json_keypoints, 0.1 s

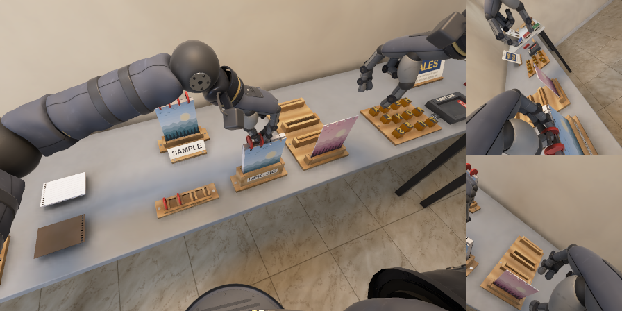R 429 -370 272, 1 0 -100, 99 16 1, 40, tips 15 19 125, 24 75 126, 6 74 125, -10 40 66, -21 39 60. L 441 -142 182, 1 -8 -100, -18 98 -8, 0, tips 15 -40 123, 24 -54 125, 7 -54 125, -10 -43 56, -22 -42 51. Base. Camera 123 -15 555, 59 -12 -80, -20 -98 0
{"right": {"points": [428.3, -369.9, 391.8, 399.4, -375.0, 271.7, 458.5, -365.3, 272.0], "thumb": [14.8, 19.4, 124.6], "index": [23.9, 74.6, 125.8], "middle": [6.3, 74.1, 125.2], "ring": [-9.9, 40.2, 66.2], "little": [-21.1, 38.7, 59.8]}, "left": {"points": [439.5, -132.0, 301.2, 439.3, -132.1, 180.8, 443.0, -151.7, 182.5], "thumb": [15.2, -39.8, 123.5], "index": [23.6, -53.7, 125.3], "middle": [7.1, -54.3, 124.7], "ring": [-10.4, -43.1, 55.5], "little": [-22.0, -41.7, 50.8]}, "base": [0.0, 0.0, 0.000]}

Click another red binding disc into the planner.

{"right": {"points": [428.1, -369.7, 391.7, 399.3, -374.8, 271.5, 458.3, -365.1, 271.8], "thumb": [14.9, 19.5, 124.7], "index": [23.9, 74.7, 125.8], "middle": [6.3, 74.3, 125.6], "ring": [-9.9, 40.2, 65.9], "little": [-20.8, 38.6, 59.9]}, "left": {"points": [439.6, -132.2, 298.1, 439.5, -132.3, 177.7, 443.2, -151.9, 179.3], "thumb": [14.2, -39.8, 123.5], "index": [23.6, -52.7, 125.3], "middle": [7.1, -53.3, 124.7], "ring": [-10.6, -43.5, 55.3], "little": [-21.5, -41.7, 50.7]}, "base": [0.1, 0.0, 0.000]}
